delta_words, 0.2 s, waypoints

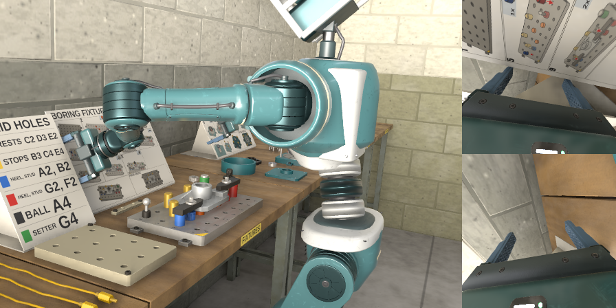R -82 261 1737, -81 49 32, 44 87 -22, 100. L -425 299 1193, -87 47 14, 44 87 -22, 100. Base. Camera 431, 1 20 98, 100 -6 0

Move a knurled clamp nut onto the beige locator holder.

R up 1 ccw 1 L left 5 down 5 away 10 tipaway 0 B499500500
